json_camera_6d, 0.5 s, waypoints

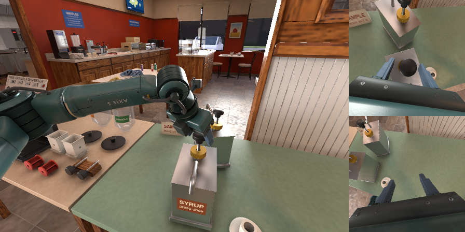R 409 74 266, -6 46 89, 99 -5 10, 65. L 74 60 462, 37 59 71, 72 30 -63, 64. Base. Head 11 26. Camera 497, 0 -90 -44
{"right": {"position": [0.409, 0.074, 0.266], "rotation": [-0.084, -0.887, 0.453, 0.994, -0.046, 0.095], "gripper": 0.065}, "left": {"position": [0.074, 0.060, 0.462], "rotation": [0.584, -0.747, 0.317, 0.721, 0.299, -0.625], "gripper": 0.064}, "base": [0.000, 0.000, 0.000], "head": [0.195, 0.460]}

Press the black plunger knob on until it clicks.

{"right": {"position": [0.409, 0.074, 0.266], "rotation": [-0.084, -0.888, 0.453, 0.994, -0.046, 0.095], "gripper": 0.065}, "left": {"position": [0.049, 0.017, 0.411], "rotation": [0.584, -0.747, 0.317, 0.721, 0.299, -0.625], "gripper": 0.081}, "base": [0.000, 0.000, 0.000], "head": [0.195, 0.460]}
